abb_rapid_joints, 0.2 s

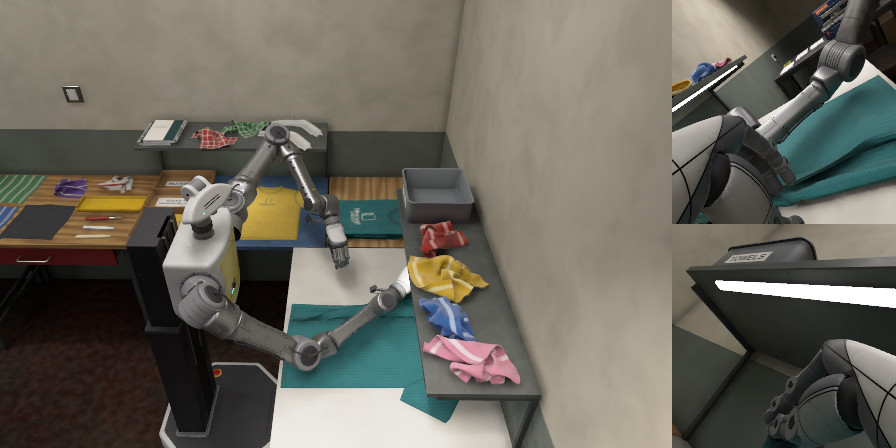R joints 46 2 -36 60 -26 4 57, 799 165 159, 60 61 -51, 36 36 86, 0, tips 18 46 135, 27 54 136, 7 55 136, -11 52 132. L joints 90 92 -105 138 112 -14 -30, 479 221 152, 9 -24 -97, -34 91 -26, 30, tips 15 -27 134, 25 -74 135, 7 -74 135, -11 -74 132. Torso joints 664. Base. Camera 502 -1286 1485, -1 80 -61, 100 2 0
T_ROB_R: MoveAbsJ [46.5,2.2,-35.9,60.3,-26.2,3.8,56.6], vmax, fine, tool0;
T_ROB_R: g_MoveTo 0.0;
T_ROB_R: Set_thumb [17.7,46.1,135.1];
T_ROB_R: Set_index [27.1,53.9,135.7];
T_ROB_R: Set_middle [6.6,55.3,136.2];
T_ROB_R: Set_ring [-11.0,51.7,131.7];
T_ROB_L: MoveAbsJ [89.8,92.2,-105.1,138.3,112.2,-14.0,-30.1], vmax, fine, tool0;
T_ROB_L: g_MoveTo 30.1;
T_ROB_L: Set_thumb [14.8,-27.5,133.9];
T_ROB_L: Set_index [24.9,-74.0,135.2];
T_ROB_L: Set_middle [6.6,-73.6,134.9];
T_ROB_L: Set_ring [-11.2,-74.4,131.6];
Set_torso [664.3];
Set_base [0.0,0.0,0.0];

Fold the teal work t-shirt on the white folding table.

T_ROB_R: MoveAbsJ [47.1,-2.7,-33.2,56.8,-27.1,4.2,53.0], vmax, fine, tool0;
T_ROB_R: g_MoveTo 0.4;
T_ROB_R: Set_thumb [22.1,80.5,118.1];
T_ROB_R: Set_index [19.8,34.0,126.6];
T_ROB_R: Set_middle [5.5,42.9,129.7];
T_ROB_R: Set_ring [-11.0,52.2,131.7];
T_ROB_L: g_MoveTo 29.9;
T_ROB_L: Set_thumb [15.1,-27.2,133.9];
T_ROB_L: Set_middle [6.1,-74.2,134.9];
